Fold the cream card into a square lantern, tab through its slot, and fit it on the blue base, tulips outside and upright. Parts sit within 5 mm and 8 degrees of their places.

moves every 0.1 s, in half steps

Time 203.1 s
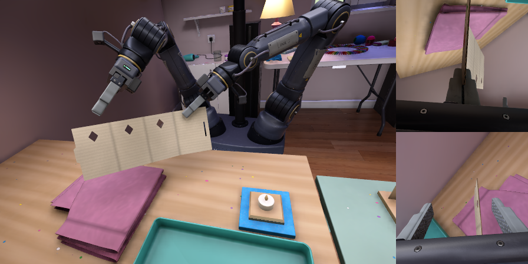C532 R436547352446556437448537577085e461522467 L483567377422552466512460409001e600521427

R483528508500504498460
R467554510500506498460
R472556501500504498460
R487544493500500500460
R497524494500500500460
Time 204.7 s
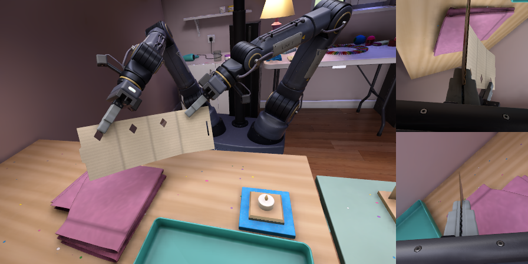C532 R435559352454552428433533566001e459522472 L485568379421556474502460408001e601521427

R527496503500464514500 L514500515501516492500
R528496503500466514500 L513500513501516492500
R528494503498466514500 L511502513501516492500
R529496505498466514500 L511502511499516494500
R531496505498464514500 L511500513499516494500
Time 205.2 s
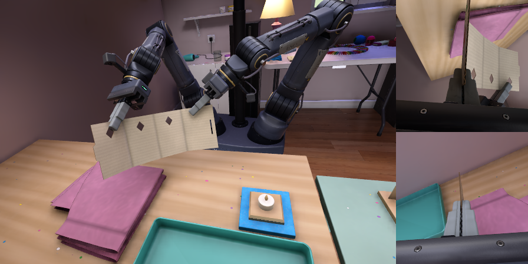C532 R442558352472545415412523541001e458522479 L489569382422561487485461409001e602522427

R531496505498464516500 L511500511501514492500
R531498507500466516500 L509500511501516492500
R533500506500466514500 L509502511501516494500
R533498506500466514500 L511500509499514494500
R529498509498470514500 L509498509499514494500
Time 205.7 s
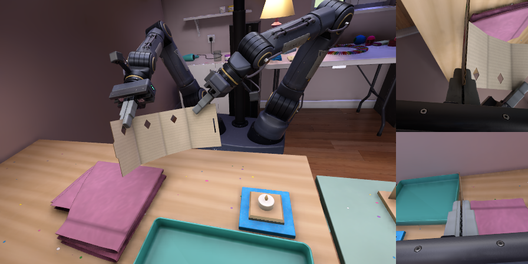C532 R450558354494541409401510511001e456522484 L491569385425566498469463412001e602522426

R529498509498470514500 L509500507499514494500
R529500507499472512500 L507500507501512494500
R527500507499472512500 L507500507501512494500e492498499
R531498511500468514500 L509500509499514494500
R534498512498466516500 L509498509499514494500
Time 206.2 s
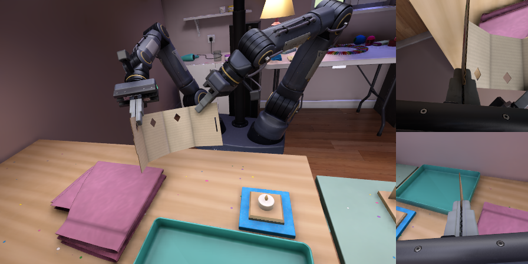C532 R457558355514541410401499484001e453524486 L493569387429570508456466417001e600522425

R534498512498464516500 L511500507499514494500
R534498512498464516500 L509500509501516494500
R534500512498466516500 L509500509501516492500
R534500514498466516500 L511500507499516492500
R534500514498464516500 L511500507499516492500
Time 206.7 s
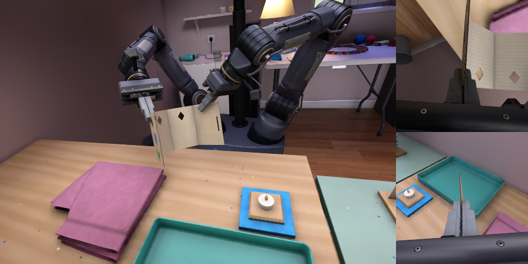C532 R466558358536542417413484454001e449526485 L496569388436574519443470424001e598522422

R532502515498466516500 L511500507501516492500
R532502515498466516500 L511498507501516492500
R534502516500466516500 L511498507499516494500
R532502517500466516500 L509498507499516494500
R532502517498466516500 L509498505499514492500
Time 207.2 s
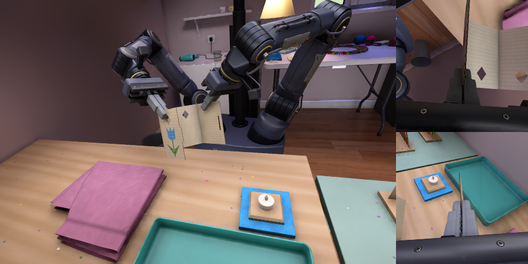C532 R475559362555548431435472429001e443529481 L498569390444578528430474433001e596523418

R530504517498466516500 L511498505499516492500
R530504519498468516500 L511498505499516492500
R530504517498468516500 L511498505501516492500
R530502519498466516500 L511498507501516492500
R530502517498466516500 L511498507499516494500
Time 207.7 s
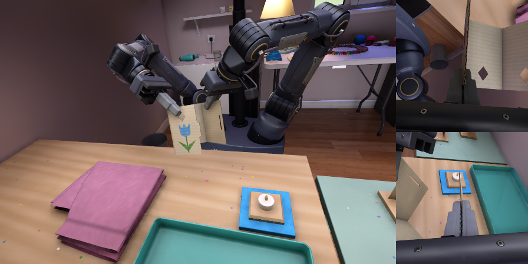C532 R483560367566555450465463414001e439532475 L501569391455581536419480444001e592524414

R528504519498466516500 L511498507499516494500
R528504519498466516500 L511496505501516492500
R528504519498466516500 L510496503501516492500
R528504519498466516500 L513496505501516494500
R528504519498468516500 L513496505501516494500
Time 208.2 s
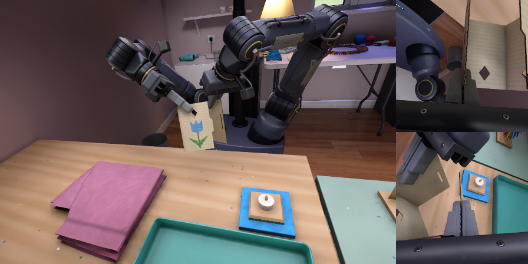C532 R490561371571565471500460409001e437535466 L504569392466584543411486457001e589525410

R526504519498468514500 L511496505499516494500
R524504517498468514500 L511498505499516492500
R522504516497472512500 L511498505501514494500
R517504512499478510500 L508496503502510496500
R513500509499484508500 L506496503500506498500
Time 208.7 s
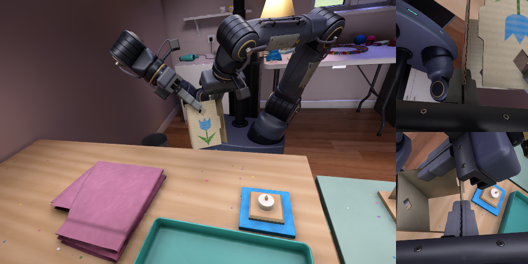C532 R496562375568572488527460412001e438538457 L506568392476585547406491468001e586526407

R509500507499490506500 L504498504500506498500
L502498502
hold
L502498502
hold
R502500502
